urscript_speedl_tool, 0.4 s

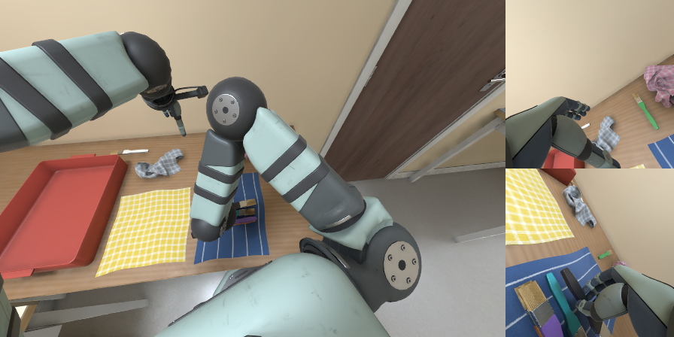R -106 578 229, 7 100 2, -34 0 94, 11, tips 12 29 104, 17 53 105, 3 52 106, -10 48 102. L -214 324 388, 0 100 0, 47 0 -88, 81, tips 13 10 103, 18 -89 104, 3 -89 105, -11 -90 102. Base. Head -28 55. Camera 641, 0 82 57, 100 0 0

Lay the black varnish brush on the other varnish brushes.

speedl(in_tool([0.014, -0.006, 0.060, 0.02, 0.00, 0.18]), a=5) # right
rq_move(255) # right
set_thumb([0.000, 0.000, 0.000]) # right
set_index([0.000, 0.000, 0.000]) # right
set_middle([0.000, 0.000, 0.000]) # right
set_ring([0.000, 0.000, 0.000]) # right
speedl(in_tool([0.000, -0.001, 0.000, 0.00, 0.00, 0.00]), a=5) # left
rq_move(0) # left
set_thumb([0.000, 0.000, 0.000]) # left
set_index([0.000, 0.000, 0.000]) # left
set_middle([0.000, 0.000, 0.000]) # left
set_ring([0.000, 0.000, 0.000]) # left
set_base([0.000, 0.000, 0.000])
set_head([0.00, 0.00])
